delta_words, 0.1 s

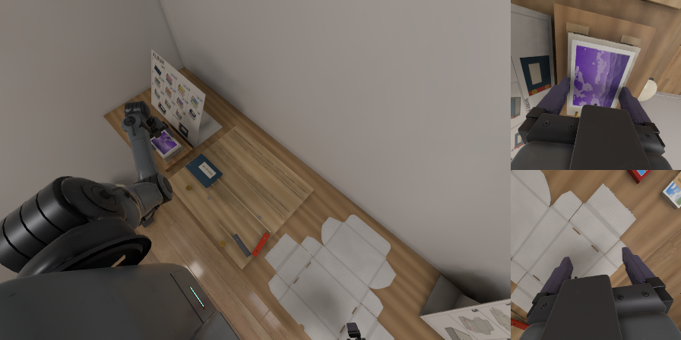R 310 736 -258, 33 94 4, 15 -2 -99, 94. L -459 789 510, 0 100 -1, -70 0 -71, 94. Base. Head 47 66. Camera 868, 0 91 41, 100 0 0

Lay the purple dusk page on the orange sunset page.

R right 0 L up 3 tipaway 0 B500500500 E500500
